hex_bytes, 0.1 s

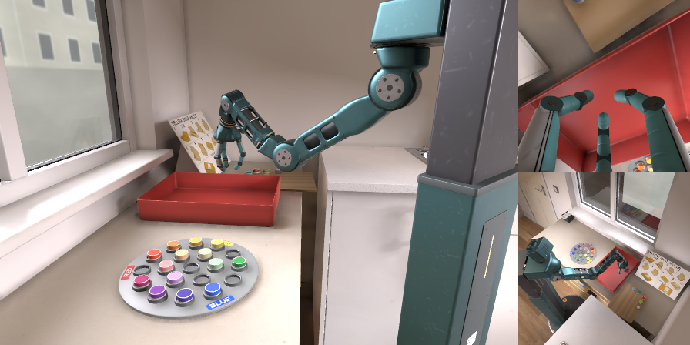R -112 302 1149, 0 100 -1, 40 -1 -92, 38, tips 0 -27 153, 24 14 153, -23 14 153. Base. Camera 1239, 0 27 96, 100 1 0

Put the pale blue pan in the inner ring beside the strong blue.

8B971C7FC8087FE872BF0800800800800800800800800800800800800
